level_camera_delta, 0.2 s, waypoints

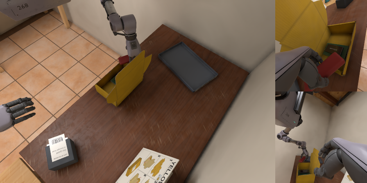R -397 622 276, 40 64 66, 75 -64 17, 40, tips 15 19 125, 23 75 126, 5 74 125, -13 74 122, -34 75 109. L -4 842 701, -1 98 22, -28 -21 94, 43, tips 15 -15 124, 23 -74 126, 5 -72 125, -13 -71 122, -32 -68 109. Base. Camera 1769, 4 87 48, 100 -5 0

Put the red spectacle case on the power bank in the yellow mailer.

R500500500500500500499t500500500m500500499r500500500l500500500 L470503462490502499485t502477496i499512498m500507498r500503499l500500500 B500500500
